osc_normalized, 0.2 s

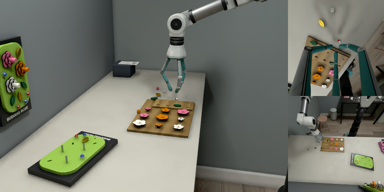R 432 -550 843, 0 0 -100, -100 5 0, 25, tips 0 -19 199, 16 9 200, -16 9 200. Base. Camera 243 655 1260, 25 -90 -35, -96 -27 -1

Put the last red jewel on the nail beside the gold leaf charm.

[-0.019, -0.040, -0.044, 0.007, 0.002, 0.011, 0.72, 0.000, 0.000, 0.000, 0.000, 0.000, 0.000, 0.000, 0.000, 0.000, 0.000, 0.000, 0.000]
